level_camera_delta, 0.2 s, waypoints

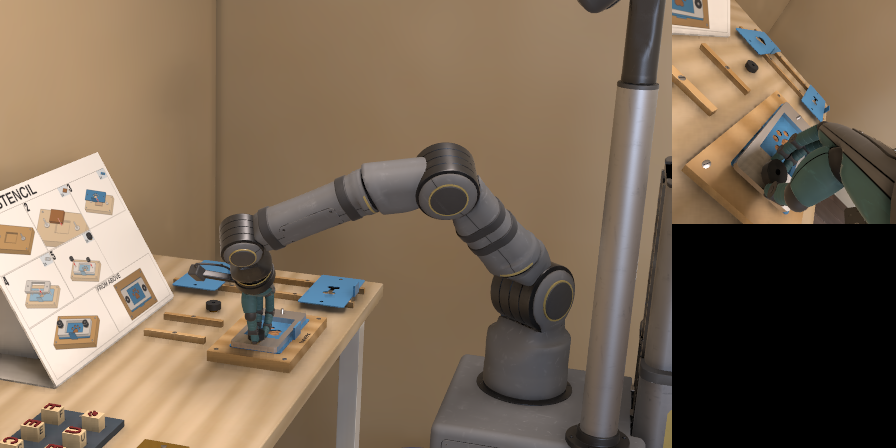R -104 655 1610, -1 100 0, 30 0 95, 19, tips 11 23 104, 21 55 106, 6 54 105. Base. Camera 1549, 1 28 96, 100 -4 0

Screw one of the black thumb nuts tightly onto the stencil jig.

R498500500500531500485t514528488i496483493m498487494 B500500500
